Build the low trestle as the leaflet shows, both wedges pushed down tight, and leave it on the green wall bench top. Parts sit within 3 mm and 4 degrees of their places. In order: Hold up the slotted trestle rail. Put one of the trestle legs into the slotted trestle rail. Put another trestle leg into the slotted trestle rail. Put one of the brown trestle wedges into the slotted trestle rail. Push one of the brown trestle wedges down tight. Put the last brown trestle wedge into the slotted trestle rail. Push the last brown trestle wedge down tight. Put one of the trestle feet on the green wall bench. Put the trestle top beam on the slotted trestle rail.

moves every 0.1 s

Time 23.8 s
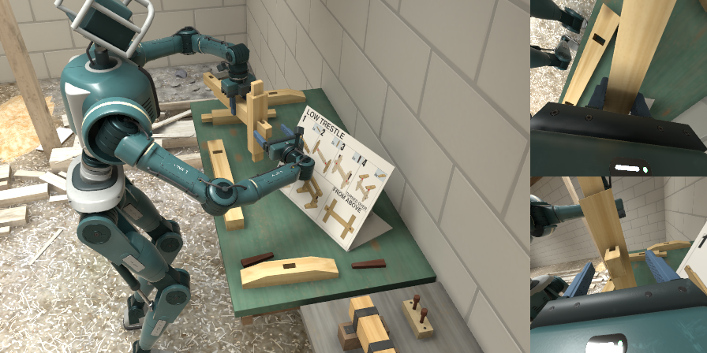C537 R502743628454494589588509546090e468737537 L477749668500600501584500554036e429708723

R518485486500517523500 L499498501499496500500
R516484491501518524500 L499498503499488500500
R515484492501518524500 L498498505500480499500
R515486492501518525500 L497498506500474499500
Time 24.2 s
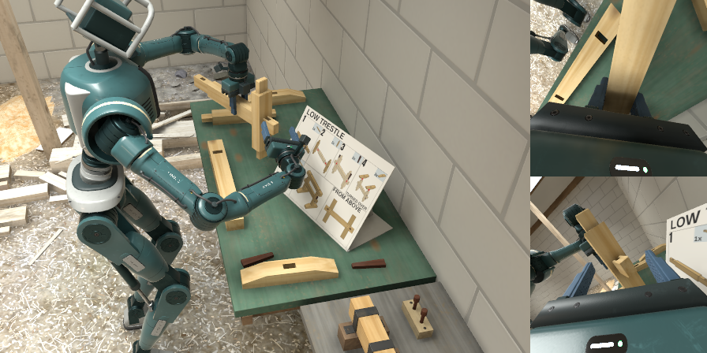C537 R509736624483482597589540523090e461740525 L476749670500600501571500570036e428709724

R515488489501518525500 L497498507500471500500
R514490487501518525500 L497498508499470500500
R514492486501517525500 L497498508499470499500e492497507
R513495485502516526500 L497497508500470499500
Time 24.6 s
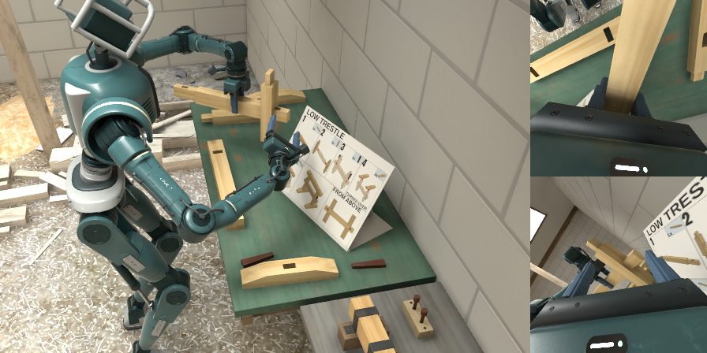C537 R515732619515480597572569503090e454740514 L475749673499600500534500594036e425709726

R512498483503516526500 L497497507500470499500
R511500481503516526500 L498498507500470499500
R511501480502515526500 L497498508500470499500
R510501479503515526500 L497498508500470499500
